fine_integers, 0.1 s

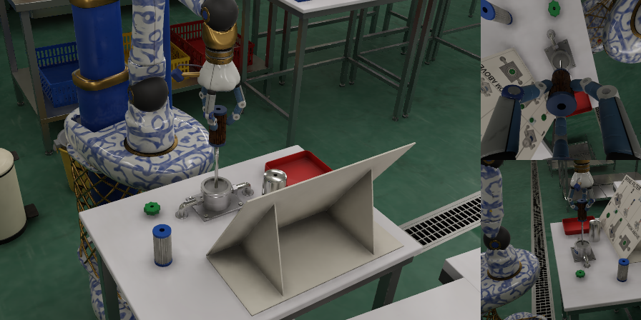R 424 -81 244, 0 0 -100, -39 92 0, 32, tips 0 -24 146, 21 13 145, -20 12 146. Camera 1206 -857 887, -56 61 -56, 72 69 4
42380,-8109,24406,-6204,30780,54,3203,0,-2351,14551,2133,1287,14545,-2045,1183,14570

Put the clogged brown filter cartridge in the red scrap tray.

43021,-6690,25386,-6216,30816,89,1736,0,249,13151,-1067,-613,12345,1255,-717,12170
